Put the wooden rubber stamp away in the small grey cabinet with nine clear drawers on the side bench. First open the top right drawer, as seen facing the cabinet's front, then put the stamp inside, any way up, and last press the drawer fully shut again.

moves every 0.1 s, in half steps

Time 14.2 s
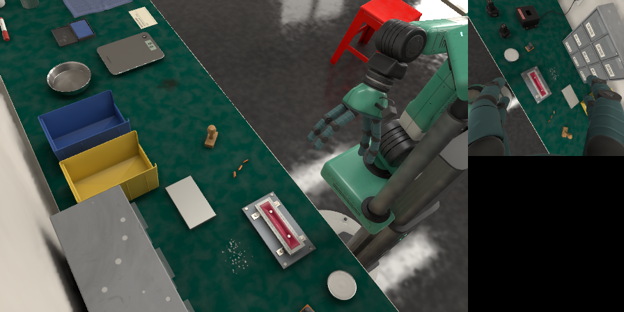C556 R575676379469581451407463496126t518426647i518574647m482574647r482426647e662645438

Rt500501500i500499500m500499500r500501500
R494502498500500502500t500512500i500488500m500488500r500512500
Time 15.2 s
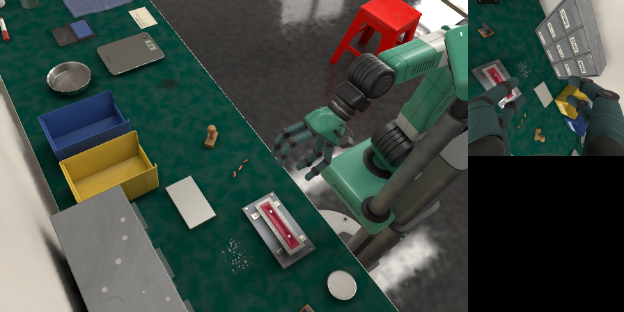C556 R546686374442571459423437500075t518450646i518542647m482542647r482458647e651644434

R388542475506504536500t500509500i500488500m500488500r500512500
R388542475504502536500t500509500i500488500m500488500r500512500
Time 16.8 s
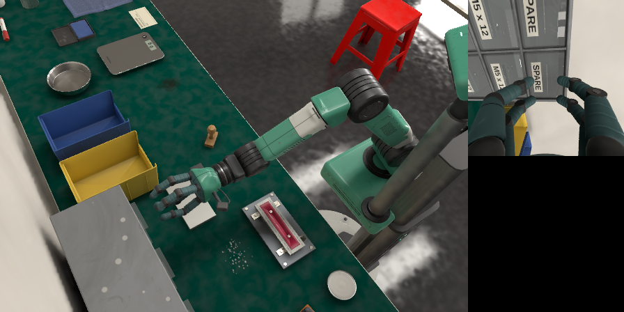C556 R472710357414506449494400498035t518474647i518526647m482526647r482474647e589666411

R470504486496492516500
R484502492496496510500
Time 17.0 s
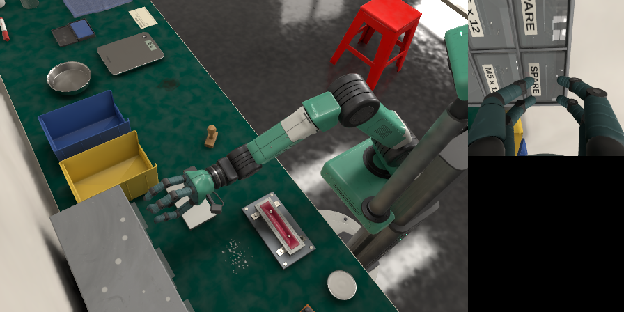C556 R470710356415501447499400500035t518474647i518526647m482526647r482474647e585670410

hold
hold
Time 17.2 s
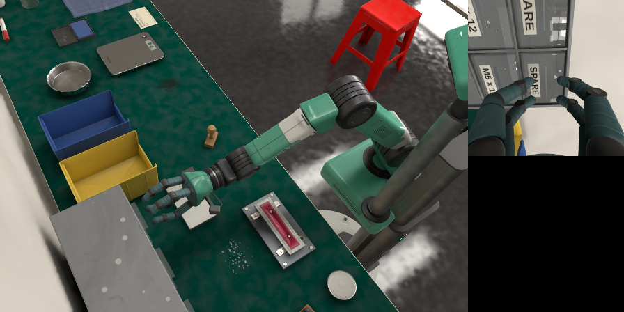C556 R469710355415500447500400500035t518474647i518526647m482526647r482474647e584671410

hold
R494500494t500505500i500495500m500495500r500505500
R486500490
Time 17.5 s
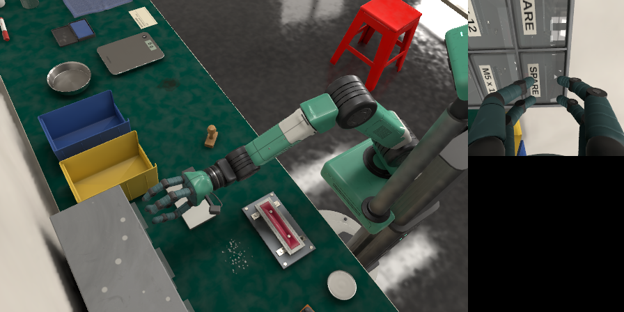C556 R469710355415500447500400500033t518475647i518525647m482525647r482475647e584672410

R480500486t500505500i500495500m500495500r500505500
R478500486t500505500i500495500m500495500r500505500
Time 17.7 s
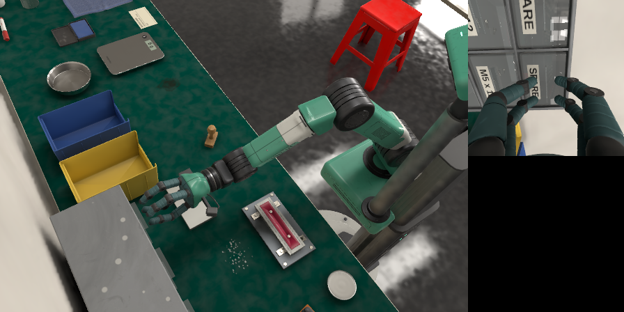C556 R468710354415500447500400500027t518479647i518522647m482522647r482478647e582673409

R480500486t500505500i500495500m500495500r500505500
R482502488t500505500i500495500m500495500r500505500
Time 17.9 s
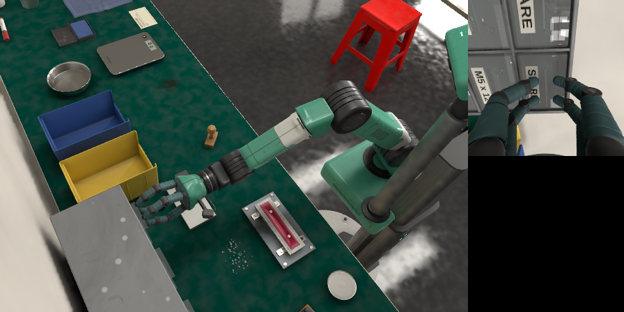C556 R465710352415500447500400500020t518482647i518519647m482519647r482481647e581675408

R488498492t500505500i500494500m500494500r500505500
R494500496t500505500i500495500m500495500r500505500
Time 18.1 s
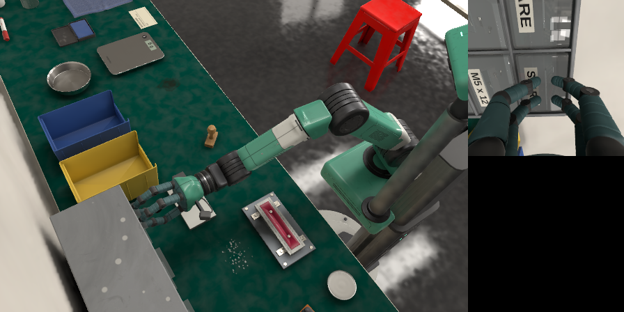C556 R464710351415500447500400500014t518486647i518516647m482516647r482484647e580676408

Rt500505500i500494500m500494500r500506500
Rt500505500i500494500m500494500r500506500
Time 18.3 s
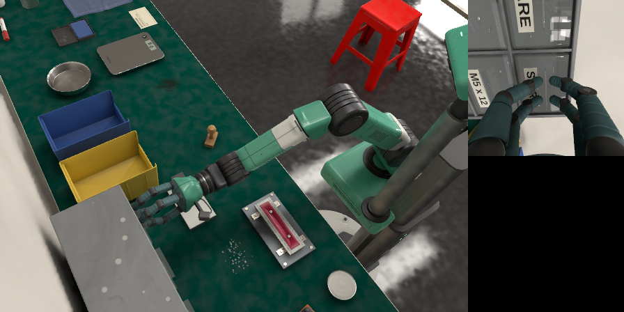C556 R463710351415500447500400500007t518489647i518512647m482512647r482487647e580676408

Rt500505500i500494500m500494500r500506500
R498500500t500505500i500494500m500494500r500506500
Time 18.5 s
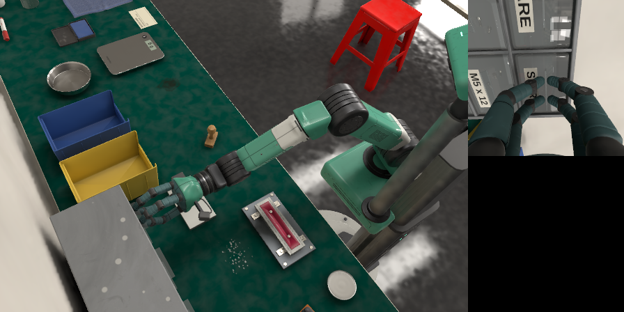C556 R463710351415500447500400500001t518492647i518509647m482509647r482491647e580676408

Rt500504498i500494497m500494497r500506497
Rt500512493i500482490m500482490r500517490
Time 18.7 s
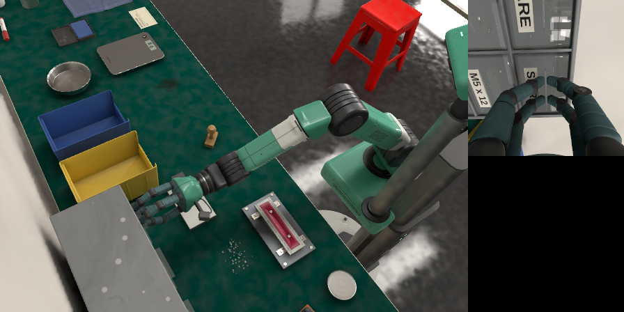C556 R463710351415500447500400500000t518492647i518508647m482508647r482492647e580676408

Rt500519489i500472483m500472483r500527483
Rt500521488i500470481m500470481r500529482
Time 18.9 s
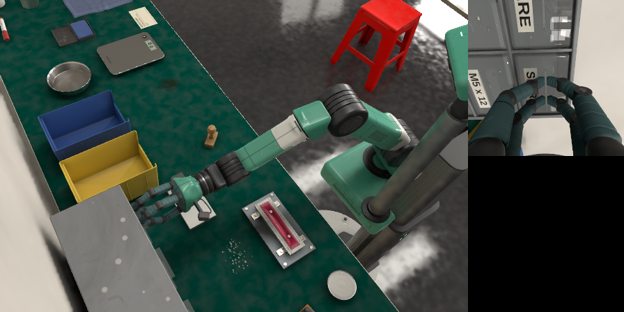C556 R463710351415500447500400500000t518494646i518506646m482506646r482494646e580676408

hold
R504500502
R508500506
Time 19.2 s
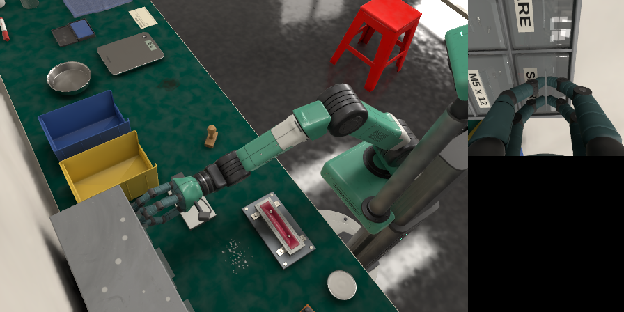C556 R463710351415500447500400500000t518494646i518506646m482506646r482494646e580676408

R516500512
R530500520
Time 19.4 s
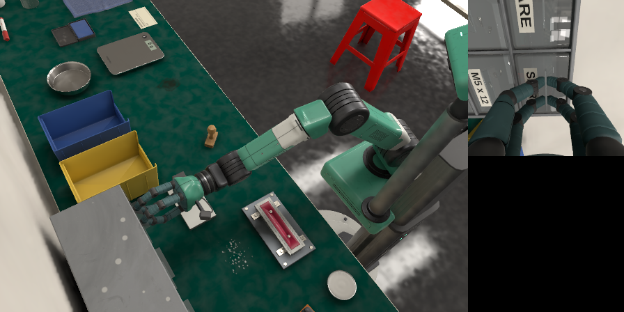C556 R464710352415500447500400500000t518494646i518506646m482506646r482494646e581675408

R542500528
R554500535
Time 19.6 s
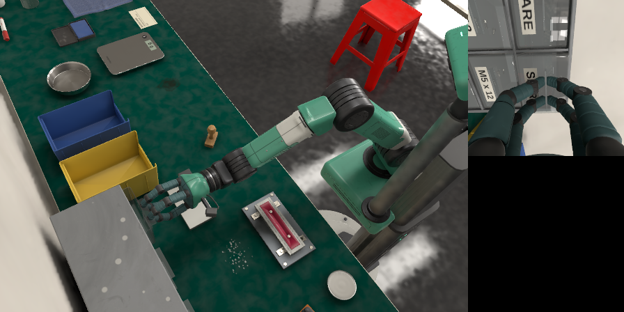C556 R467710354415500447500400500000t518494646i518506646m482507646r482494646e583672410

R558500537
R562500539
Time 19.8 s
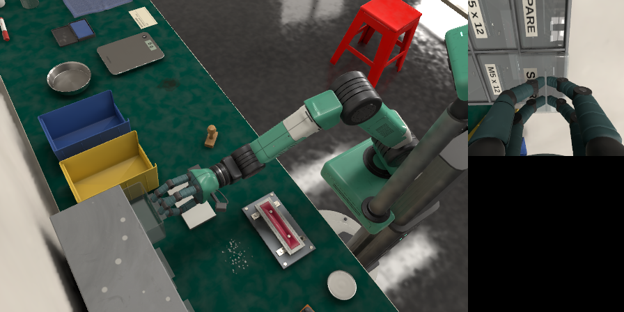C556 R475710358415500447500400500000t518494646i518506646m482506646r482494646e587668412

R560500539
R556500537
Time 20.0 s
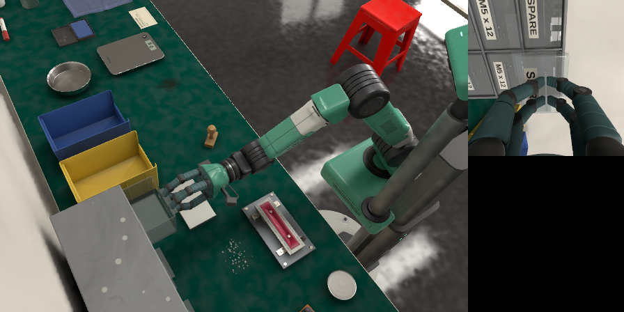C556 R481710362415500447500400500000t518494646i518506646m482506646r482494646e591664414

R546500530
R532500520
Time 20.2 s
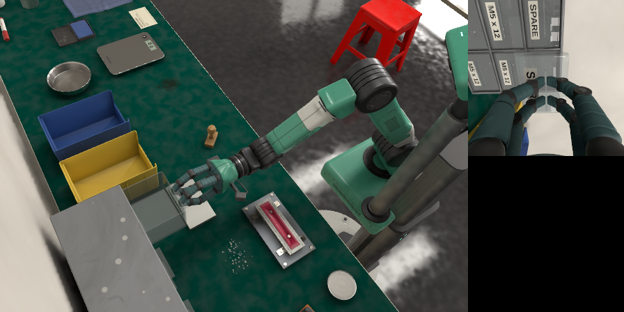C556 R486710365415500447500400500000t518494646i518506646m482506646r482494646e594662416

R518500512
hold
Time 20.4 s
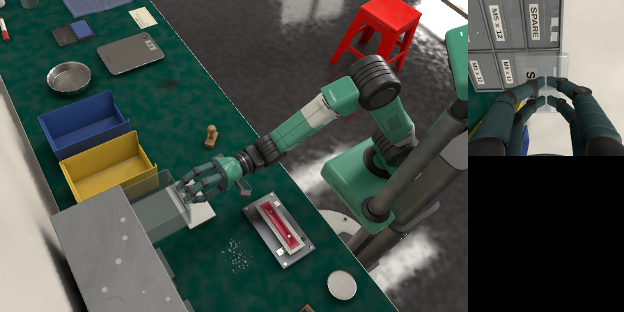C556 R488710366415500447500400500000t518494646i518506646m482506646r482494646e596661416

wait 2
R500500502t500511495i500484492m500484492r500515493
Rt500501500i500499500m500499500r500501500
